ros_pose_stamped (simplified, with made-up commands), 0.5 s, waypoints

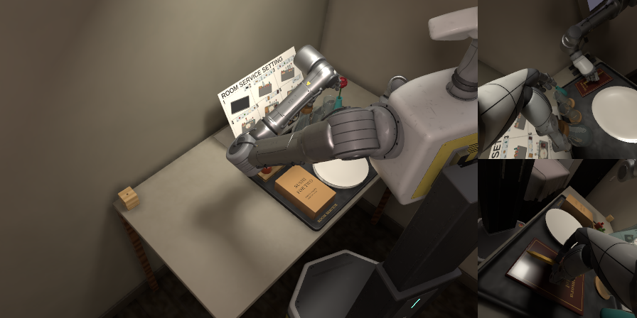R 433 -184 45, 0 -1 -100, -40 92 -1, 0, tips 18 41 122, 19 62 123, 7 48 69, -11 45 62. L 490 47 296, 0 1 -100, -43 90 0, 104, tips 8 17 129, 25 -119 131, 7 -119 131, -11 -120 127. Base. Camera -421 700 1282, 59 -22 -78, -34 -94 0
right_pose: {position: {x: 0.4333, y: -0.1841, z: 0.0448}, orientation: {x: -0.202, y: 0.979, z: -0.003, w: 0.002}}
right_gripper: {position: 0.0000}
right_thumb: {thumb_x: 0.0181, thumb_y: 0.0411, thumb_z: 0.1221}
right_index: {index_x: 0.0191, index_y: 0.0619, index_z: 0.1231}
right_middle: {middle_x: 0.0070, middle_y: 0.0480, middle_z: 0.0694}
right_ring: {ring_x: -0.0110, ring_y: 0.0454, ring_z: 0.0624}
left_pose: {position: {x: 0.4898, y: 0.0475, z: 0.2955}, orientation: {x: -0.219, y: 0.976, z: 0.002, w: 0.001}}
left_gripper: {position: 0.1037}
left_thumb: {thumb_x: 0.0080, thumb_y: 0.0167, thumb_z: 0.1290}
left_index: {index_x: 0.0254, index_y: -0.1188, index_z: 0.1307}
left_middle: {middle_x: 0.0070, middle_y: -0.1193, middle_z: 0.1314}
left_ring: {ring_x: -0.0112, ring_y: -0.1201, ring_z: 0.1273}
base: {forward: 0.0000, left: 0.0000, turn_left: 0.000}

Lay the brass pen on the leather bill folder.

right_pose: {position: {x: 0.4336, y: -0.1843, z: 0.0245}, orientation: {x: -0.201, y: 0.980, z: -0.004, w: 0.001}}
right_thumb: {thumb_x: 0.0171, thumb_y: 0.0461, thumb_z: 0.1201}
right_index: {index_x: 0.0198, index_y: 0.0576, index_z: 0.1212}
right_ring: {ring_x: -0.0109, ring_y: 0.0446, ring_z: 0.0628}
left_pose: {position: {x: 0.4898, y: 0.0472, z: 0.2948}, orientation: {x: -0.219, y: 0.976, z: 0.002, w: 0.001}}
left_thumb: {thumb_x: 0.0082, thumb_y: 0.0170, thumb_z: 0.1287}
left_index: {index_x: 0.0253, index_y: -0.1195, index_z: 0.1311}
left_ring: {ring_x: -0.0111, ring_y: -0.1197, ring_z: 0.1278}
base: {forward: -0.0007, left: 0.0003, turn_left: 0.000}
